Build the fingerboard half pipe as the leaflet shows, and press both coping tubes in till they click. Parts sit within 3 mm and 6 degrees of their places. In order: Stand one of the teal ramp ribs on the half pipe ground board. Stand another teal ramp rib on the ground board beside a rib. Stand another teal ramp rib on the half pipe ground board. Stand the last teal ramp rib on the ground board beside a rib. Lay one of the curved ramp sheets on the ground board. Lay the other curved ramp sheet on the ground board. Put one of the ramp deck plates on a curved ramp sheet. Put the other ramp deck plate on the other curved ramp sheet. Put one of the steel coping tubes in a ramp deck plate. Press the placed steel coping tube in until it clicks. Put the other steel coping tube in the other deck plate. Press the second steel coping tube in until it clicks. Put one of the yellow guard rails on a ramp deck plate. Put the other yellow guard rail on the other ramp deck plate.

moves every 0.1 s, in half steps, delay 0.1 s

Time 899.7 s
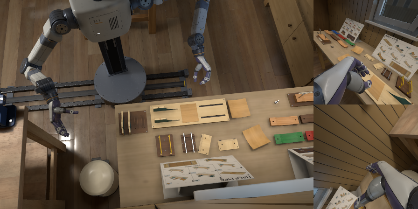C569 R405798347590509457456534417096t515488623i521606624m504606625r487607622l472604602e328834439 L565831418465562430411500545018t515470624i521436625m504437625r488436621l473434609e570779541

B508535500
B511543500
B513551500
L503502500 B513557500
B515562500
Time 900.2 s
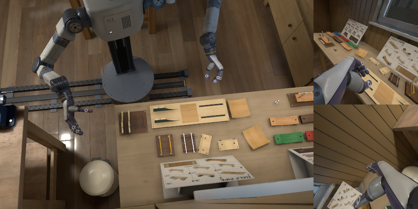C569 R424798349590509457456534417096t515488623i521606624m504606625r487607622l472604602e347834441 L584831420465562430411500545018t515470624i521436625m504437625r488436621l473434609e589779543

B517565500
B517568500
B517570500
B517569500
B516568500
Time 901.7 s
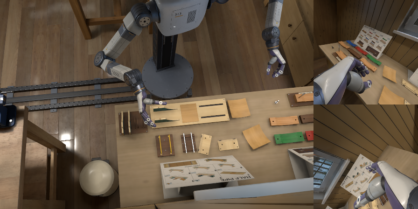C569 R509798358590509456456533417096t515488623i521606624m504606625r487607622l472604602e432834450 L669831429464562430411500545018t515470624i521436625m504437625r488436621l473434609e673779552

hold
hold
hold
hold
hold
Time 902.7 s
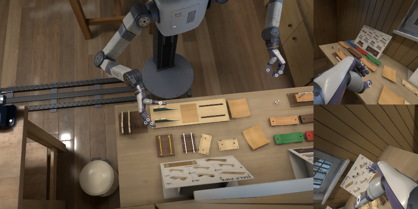C569 R508798358590509456456534417096t515488623i521606624m504606625r487607622l472604602e431834450 L668831429464562430411500545018t515470624i521436625m504437625r488436621l473434609e673779552

R515490513507494472500e491496508
R519484518512490463500e490496509
R521478522516488453500e491500514
R520472527522486443500e490500515
R517466530527484434500e487498518
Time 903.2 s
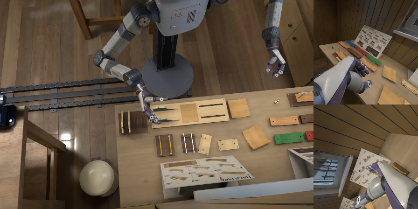C569 R512794362592488462473550418096t515488623i521606624m504606625r487607622l472604602e430834452 L668831429464562430411500545018t515470624i521436625m504437625r488436621l473434609e673779552

R512462533531482425500e483496520
R506458534539480415500e482496522
R497456532544478409500e484496523
R485452527551476402500e482494524
R475456521557474397500e481492526
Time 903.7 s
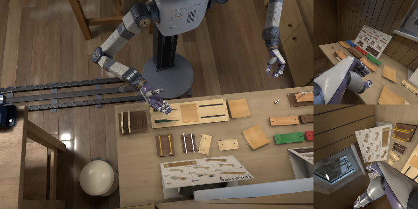C569 R514782370571440464530573438096t515488623i521606624m504606625r487607622l472604602e427833457 L668831429464562430411500545018t515470624i521436625m504437625r488436621l473434609e673779552

R463460513564472392500e480490525
R451468506568472390500e478488526
R442480498572470385500e480488527
R437492492572472383500e481488526
R432504485571474380500e485488524
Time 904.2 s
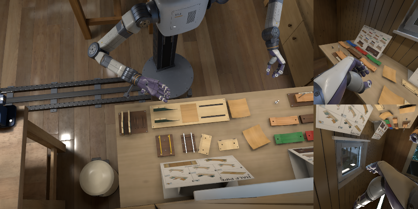C569 R501772371513427432595529487096t515488623i521606624m504606625r487607622l472604602e422831464 L668831429464562430411500545018t515470624i521436625m504437625r488436621l473434609e673779552

R427520478571476377500e487490525
R425536477567478376500e485490524
R425552477564484376500e484488523
R429564480561490379500e485486521
R433572486557496384500e486484520
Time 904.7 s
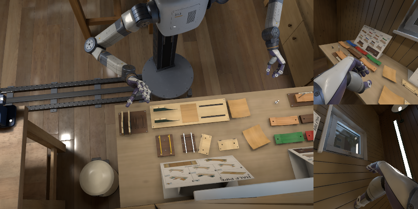C569 R482781365481488403572431494096t515488623i521606624m504606625r487607622l472604602e417827470 L668831429464562430411500545018t515470624i521436625m504437625r488436621l473434609e673779552

R438582493554504389500e485484518
R443586500550510396500e484482516
R450586508545516405500e487482513
R454588514542522412500e488484511
R459584521537526421500e490484509
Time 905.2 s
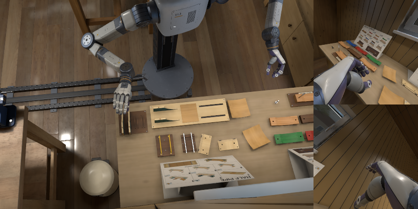C569 R467804364497546411487412455096t515488623i521606624m504606625r487607622l472604602e414823475 L668831429464562430411500545018t515470624i521436625m504437625r488436621l473434609e673779552

R464578525533528432500e491484508
R470570527529528443500e492486506
R474560528526526454500e493486505
R480550527521524463500e493486502
R484540523517520470500e496490502
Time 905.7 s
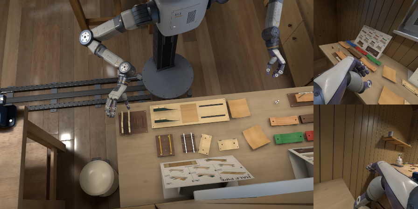C569 R459824371511566426433450445096t515488623i521606624m504606625r487607622l472604602e411820478 L668831429464562430411500545018t515470624i521436625m504437625r488436621l473434609e673779552

R487532518514516477500e497494500
R491520514509512486500e498496499
R496510507
R500502503503502500500
hold
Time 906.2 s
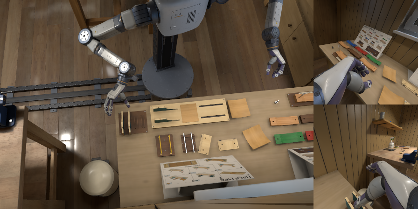C569 R456831376514571431419468451096t515488623i521606624m504606625r487607622l472604602e411819479 L668831429464562430411500545018t515470624i521436625m504437625r488436621l473434609e673779552

hold
hold
R500510500498504496500t500510501i500490501m500489500r500489500l500492504
R500522500498508490500t500512501i500488501m500488500r500488500l500491505
R500540500498516483500t500513501i500487501m500488500r500489500
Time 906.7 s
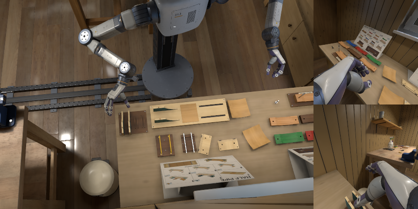C569 R456832376514571431418470452092t515493624i521599626m504601625r488601622l472600604e411819478 L668831429464562430411500545018t515470624i521436625m504437625r488436621l473434609e673779552

R498556499496524476500t500512500i500489500m500488500r500488500l501493503e528548500
R500576500493532471500t500512500i500488500m500488500r500488500l501491503e545568506
R502586501491536467500t500512500i500490500m500488500r500488500l500490502e557580513
R502582501490536468500t500511500i500489500m500488500r500488500l500487501e561578517
R502568501490530474500t500510500i500488500m500488500r500488500l500489500e554564516
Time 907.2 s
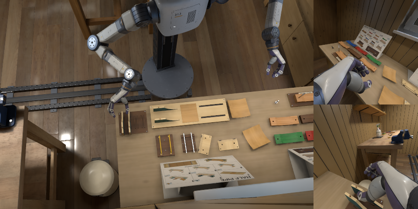C569 R456849375512564424404489475055t515512624i521582626m504582625r488582622l473586609e420833480 L668831429464562430411500545018t515470624i521436625m504437625r488436621l473434609e673779552

R502546501491520482500t500509500i500488500m500488500r500488500l500489500e539542512
R502530501495512488500t500509500i500487500m500488500r500488500l500489500
R500514500t500510500i500494500m500495500r500495500l500489500
Rt500508500i500495500m500495500r500495500l500496500
R500500500t501508498i500493498m500496499l500497500
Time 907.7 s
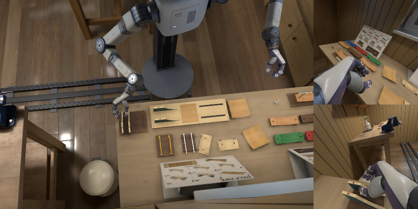C569 R456858375509558419401500489024t515526625i521565626m504566625r488567622l473568609e429843483 L668831429464562430411500545018t515470624i521436625m504437625r488436621l473434609e673779552

R500500500500502500500t500503500i500498500m500497500
Rt500508498i500496499m500498499
R500500500500500500500t499499501i500503501m500500501
Ri500502500m500501500
Rm500501500
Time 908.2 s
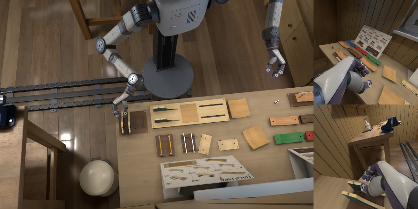C569 R456858375509558419401500489014t515533624i521562625m504563625r488564622l473566609e429843483 L668831429464562430411500545018t515470624i521436625m504437625r488436621l473434609e673779552

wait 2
R500502497
R501506493
R502514486
R501520480
R500528474
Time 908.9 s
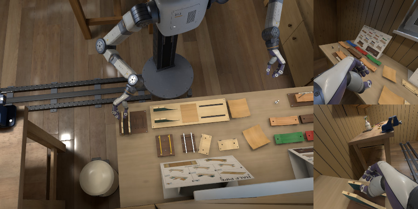C569 R456859374509558419401500489018t515531625i521563625m504564625r488564622l473566609e430844482 L668831429464562430411500545018t515470624i521436625m504437625r488436621l473434609e673779552

R502530473
R502528473e511506481
R501524477500502500500
R500518484
R500512490
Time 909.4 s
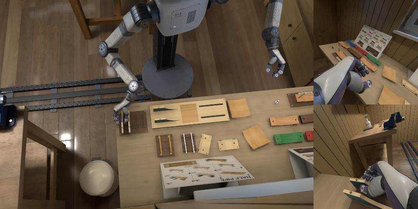C569 R456866367509558419401500489018t515531625i521563625m504564625r488564622l473566609e433846478 L668831429464562430411500545018t515470624i521436625m504437625r488436621l473434609e673779552

hold
hold
hold
Rt500506500i500496500m500496500r500495500l500494500
hold
Rt500506500i500495500m500496500r500494500l500494500
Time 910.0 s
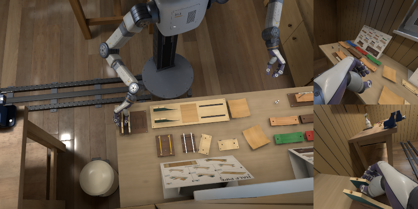C569 R456867366508559419401500490016t515531625i521563625m504563625r488563622l472565610e434847477 L668831429464562430411500545018t515470624i521436625m504437625r488436621l473434609e673779552

Rt500505500i500495500m500495500r500494500l500494500
Rt500505500i500495500r500494500l500494500
Rt500500499i500500499m500495500r500494500l500494500
Rt501506498i500498499m500500499r500498499l500497500
Rt502515495i500494498m500499499r500496498
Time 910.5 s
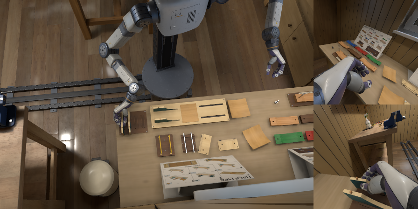C569 R456867366508558419401500490006t515536625i521557626m504557626r487556623l472555610e434847477 L668831429464562430411500545018t515470624i521436625m504437625r488436621l473434609e673779552

Rt502523492i499490497m500498498r501496498
Rt502523491i499489496m500496498l501499499
Rm500495498
Rt502521492l501498499
Ri499488496
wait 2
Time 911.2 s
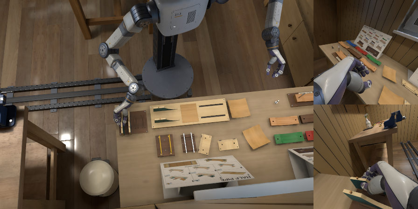C569 R456867366508558419401500490004t515538625i521557626m504557625r488556622l472555609e434847477 L668831429464562430411500545018t515470624i521436625m504437625r488436621l473434609e673779552

R502496501
R502490501
R500480500
R501470498500500500500
R503456500500496500500e486486488
R507442501501492498500e476478488
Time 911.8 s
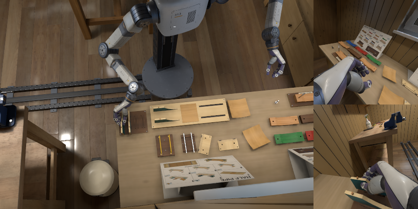C569 R456864366509558419401500489004t515538625i520557626m504556625r488554622l473554609e433846476 L668831429464562430411500545018t515470624i521436625m504437625r488436621l473434609e673779552

R516428503503484497500e469470487
R527418502503476497500e469466484
R544414503503470497500t500520492i500487495e470466480
R563414506501468496500e477468471
R577426507501468496500e488476464
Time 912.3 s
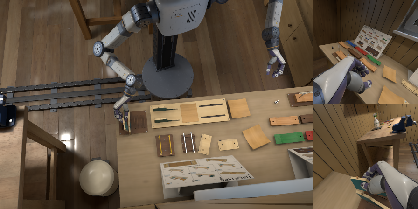C569 R463846367522560423404502474004t515538625i520557626m504556625r488554622l473553609e426839473 L668831429464562430411500545018t515470624i521436625m504437625r488436621l473434609e673779552

R587438508503468497500e500484456
R596450507503468497500e511494449
R602458509503468497500e522500445
R604466509503468497500e530506445
R607472509503470497500e542508444
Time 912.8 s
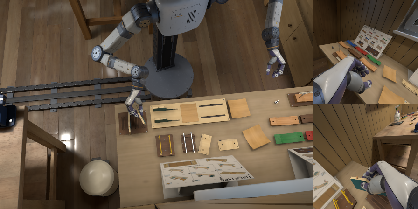C569 R486830369544560433415506448004t515538625i521557626m504556625r488554622l473553609e427836461 L668831429464562430411500545018t515470624i521436625m504437625r488436621l473434609e673779552

R610480508504470495500e549512444
R612484510504470495500e555514447
R612490510504470498500e561518449
R612492510504472498500e567518451
R612498510503472497500t499520492i499487494m501497499r500498499e567514457
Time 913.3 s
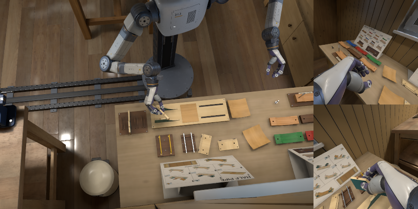C569 R515825372561560449431509428004t515538625i521557626m504556625r488554622l473553609e440839447 L668831429464562430411500545018t515470624i521436625m504437625r488436621l473434609e673779552

R613502508503470497500
R613508508504470498500
R612512510504472498500
R612518510504472498500e564508476
R610522508504470498500e559504479
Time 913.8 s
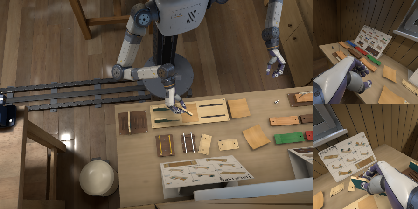C569 R544826375573561468451513414004t515538625i521557625m504556625r487554622l473553609e459843437 L668831429464562430411500545018t515470624i521436625m504437625r488436621l473434609e673779552

R609528507504470498500e557502482
R606534507504470498500e556504486
R603542508504470498500e553504489
R601550506504470498500e550504492
R594560505504468501500
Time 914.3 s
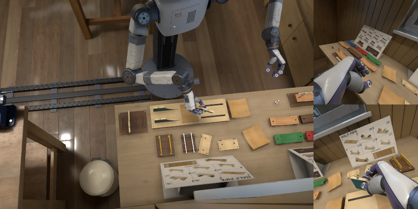C569 R572834378579561490475517405004t515538625i521557625m505556625r487554622l473553609e473844432 L668831429464562430411500545018t515470624i521436625m504437625r488436621l473434609e673779552

R584570505504468501500
R570576503504468501500
R556580502504470498500
R538572498503476500500
R523560498503482500500
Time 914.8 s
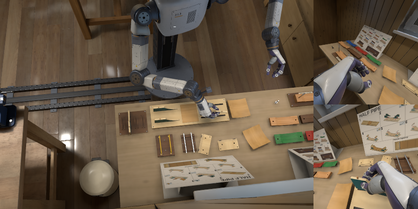C569 R593851380578561515503520402004t515538625i521557625m505556625r487554622l473553609e483844431 L668831429464562430411500545018t515470624i521436625m504437625r488436621l473434609e673779552

R510540498503488500500
R503528500502492501500
R500514500500496500500
hold
hold
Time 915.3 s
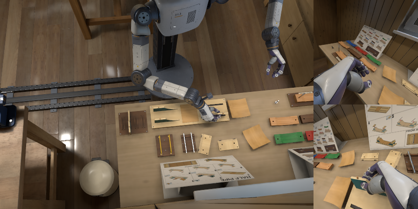C569 R596861380575561524513522403004t515538625i521557625m505556625r487554622l473553609e484844431 L668831429464562430411500545018t515470624i521436625m504437625r488436621l473434609e673779552

R500500500
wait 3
R503502497
R504506495497498500500
R505510494496498499500
R504514493e498498499
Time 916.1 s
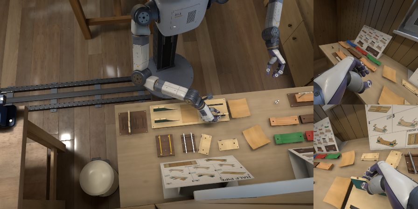C569 R597862379575561524514521403004t515538625i521557625m505556625r487554622l473553609e485844431 L668831429464562430411500545018t515470624i521436625m504437625r488436621l473434609e673779552

R504512493498500499500e500496497
R500508490
R499506492
R501504493496500499500
R502502501487500500500t498519493i499486495l501499500
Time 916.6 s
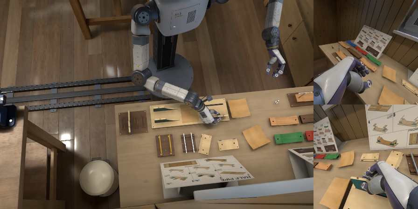C569 R597865377576561523514519403004t515538625i521557625m505556625r487554622l473553609e485843431 L668831429464562430411500545018t515470624i521436625m504437625r488436621l473434609e673779552

R500502510478500498500
R499502517473500498500
R500502518470500496500
R504504517475500495500
R507504514481498495500
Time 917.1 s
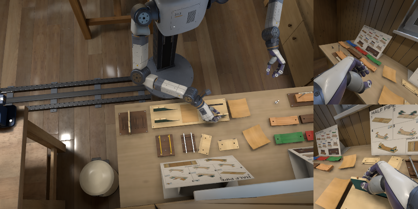C569 R597865380577563511515499401004t515538625i520557626m505556625r487554622l474553609e483847435 L668831429464562430411500545018t515470624i521436625m504437625r488436621l473434609e673779552

R508502509487498494500
R506502508492500494500
R501506506496500492500
R497510503499500492500
R497512500t500519492i500485494m500498499r500499500l499500500
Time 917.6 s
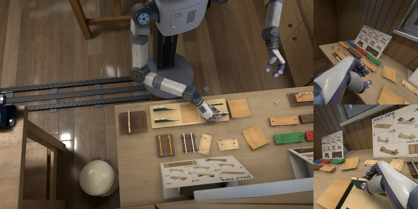C569 R598865382581559506515490402004t514538625i520557626m505556625r487554622l474553609e482851440 L668831429464562430411500545018t515470624i521436625m504437625r488436621l473434609e673779552

R500510500501500496500t500515495i500489496
Rt500505499i500496499m500499500r500499500
Rt500499500i500501500m500501500r500501500l500501500
Rt500497500i500504500m500503500r500503500l501503500
Rt500496500i499505500m500505500r500505500l500505500
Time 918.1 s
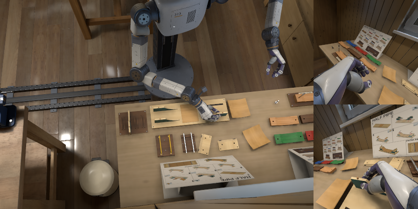C569 R597866382582557506515489402007t514536625i520558626m504557625r487555622l473554609e481851442 L668831429464562430411500545018t515470624i521436625m504437625r488436621l473434609e673779552

Rt500493499i500507499m500507500r500509499l500507500
Rt501495499i501504500m500504500l500507500
R498500499i501501500r500504500l500507500
Rt501500500l499505500
hold
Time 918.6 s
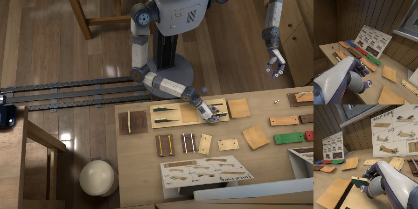C569 R598867382582557506515490402019t515530624i521564625m504563625r487564622l473563609e482852442 L668831429464562430411500545018t515470624i521436625m504437625r488436621l473434609e673779552

hold
R497494500l500501500
R494486501
R490476500500502500500
R484468500500504500500
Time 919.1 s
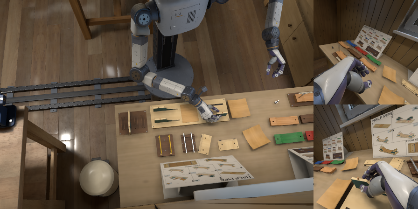C569 R597865382582557506515490402018t515530624i521563625m504563625r487564622l472566609e481851441 L668831429464562430411500545018t515470624i521436625m504437625r488436621l473434609e673779552

R467464499500508500500
R446464499502516501500e468508517
R422470500503526500500e459518536
R405474502503534500500e458524554
R393482500503538500500e459526565
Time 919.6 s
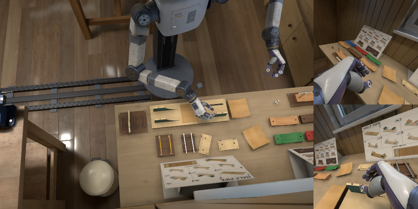C569 R584856381582557495500491400018t515530624i521563625m504563625r487564622l472566609e475853445 L668831429464562430411500545018t515470624i521436625m504437625r488436621l473434609e673779552

R389484499503542500500e461522566
R386486499503542500500
R385486498502542501500
R386488499502540501500
R386490499503542500500e473510558
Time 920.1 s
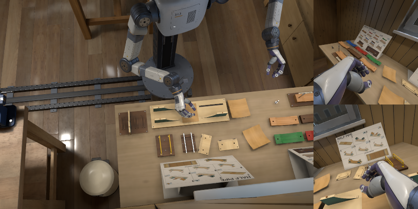C569 R555852380575557468466493406018t515530624i521563625m504563625r487564622l472566609e465858461 L668831429464562430411500545018t515470624i521436625m504437625r488436621l473434609e673779552

R386492499503542500500e474506554
R388494498503542500500e478504549
R388496498503542500500e482504547
R388498498503542500500e483502546
R389500499503540500500e487502544
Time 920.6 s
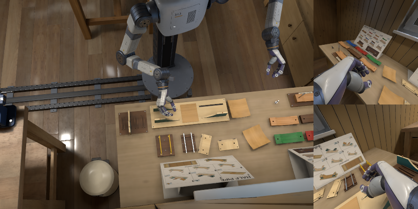C569 R526850379560558445435495424018t515530624i521563625m504563625r487564622l472566609e458860475 L668831429464562430411500545018t515470624i521436625m504437625r488436621l473434609e673779552

R388504498501542498500e490502541
R386506496501542498500e493502536
R388508498501542498500e496500530
R388512498503542497500e500500528
R390516497503542497500e504502524
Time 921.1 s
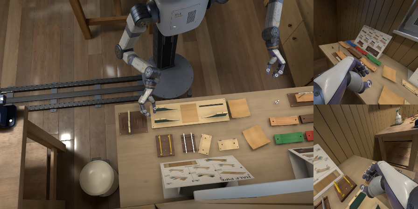C569 R496851378538558428412497452018t515530624i521563625m504563625r487564622l472566609e455860484 L668831429464562430411500545018t515470624i521436625m504437625r488436621l473434609e673779552

R394518496503542500500e506502518
R402520496503538500500e507502511
R417518496501534498500e508502506
R434518498501526498500e507504504
R457510498500518500500e506502499
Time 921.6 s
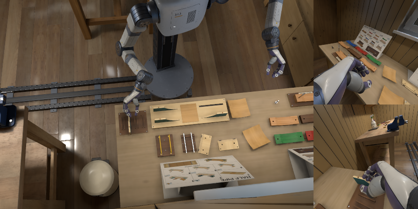C569 R471855377514559420402500482018t515530624i521563625m504563625r487564622l472566609e456860489 L668831429464562430411500545018t515470624i521436625m504437625r488436621l473434609e673779552

R476508498500512500500
R490502500
R496502499
hold
hold
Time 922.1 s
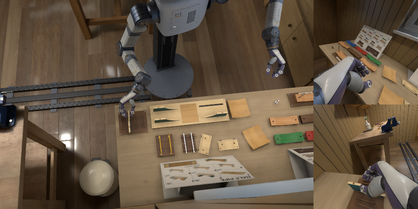C569 R466857377509559420401500489018t515530624i521563625m504563625r487564622l472566609e457860489 L668831429464562430411500545018t515470624i521436625m504437625r488436621l473434609e673779552

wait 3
R501504498
R501508493
R502514486
R504520480
R505528475
R505530473
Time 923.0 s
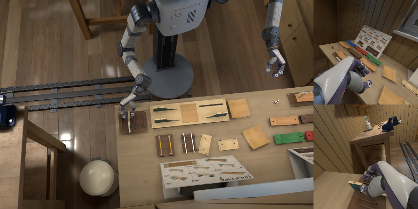C569 R466859374509559420401500489018t515530624i521563625m504563625r487564622l472566609e458861488 L668831429464562430411500545018t515470624i521436625m504437625r488436621l473434609e673779552

R502528473
R501526477e503500484
R500518484e500500487
R500510490e501500493
R501504496e503500497
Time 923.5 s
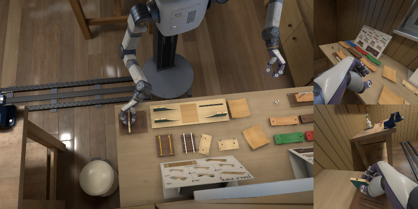C569 R467866368508559420401500489018t515530624i521563625m504563625r487564622l472566609e459861484 L668831429464562430411500545018t515470624i521436625m504437625r488436621l473434609e673779552

Re501500498
hold
Rt500505500i500495500m500495500r500494500l500495500
hold
Rt500505500i500495500r500494500l500495500
Rt500504500i500494500m500495500r500494500l500495500
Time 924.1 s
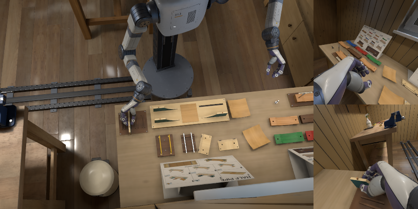C569 R467867367509559420401500489011t515534624i521560626m504560625r487559622l472562609e460861484 L668831429464562430411500545018t515470624i521436625m504437625r488436621l473434609e673779552

Rt500504500i500495500r500494500l500495500
Rt500499500i500494500m500495500r500499499l500495500
Rt500506498i500497499m500500499r501497499l500495500
Rt501514495i500495497m500499498r501496498
Rt502523492i500493496m500498498r501497499l500499500
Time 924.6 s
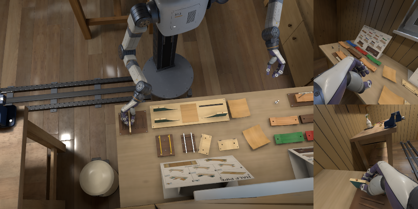C569 R467866367509559420401500489006t515533625i521554626m504555626r487556622l472555609e460861484 L668831429464562430411500545018t515470624i521436625m504437625r488436621l473434609e673779552

Rt502522492i499491496m500496498r500497499l501498499
Ri499489496r500496498l501497499
Rt502519493m500495498l501497499
hold
hold
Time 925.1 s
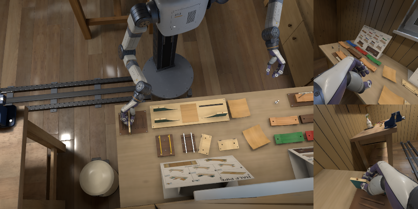C569 R467867367509559420401499489004t515537624i521556626m504556625r487556622l472555610e459861484 L668831429464562430411500545018t515470624i521436625m504437625r488436621l473434609e673779552

R503496500
R503490500
R503480500
R504470501
R513460503500498497500
R523454506501492498500t501519492r501498500e492496488
